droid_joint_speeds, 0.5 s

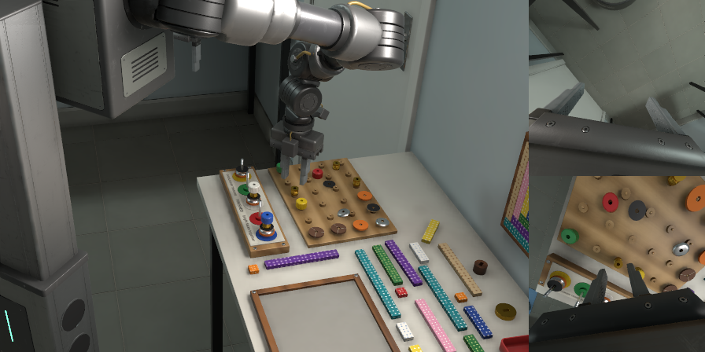R joints 67 34 -110 90 -58 -18 -35, 455 -268 67, -1 0 -100, -1 -100 0, 36. L joints 38 -6 -6 65 -3 -103 11, 633 172 171, 0 0 -100, 0 100 0, 110. Torso joints 888. Camera -801 -832 1010, 73 37 -57, 48 -88 3

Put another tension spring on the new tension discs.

[-0.03, -0.02, -0.02, -0.07, 0.05, 0.01, -0.05, 0.75, 0.00, 0.00, 0.00, 0.00, 0.00, 0.00, 0.00, 0.00, 0.000]
